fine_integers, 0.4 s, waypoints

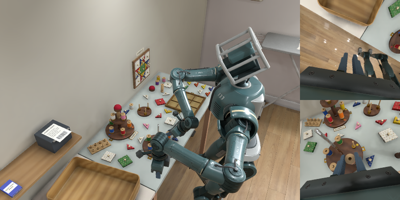R 379 31 111, 60 -29 -74, -44 -90 0, 27. L 390 429 246, 0 0 -100, -9 -100 0, 15. Base. Camera 315 1167 1241, 12 -78 -61, -99 -14 -1
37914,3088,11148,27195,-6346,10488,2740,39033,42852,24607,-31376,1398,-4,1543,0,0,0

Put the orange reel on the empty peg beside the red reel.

37912,3023,10810,27191,-6384,10481,76,39056,42801,24643,-31401,1380,-64,1543,14,1,0
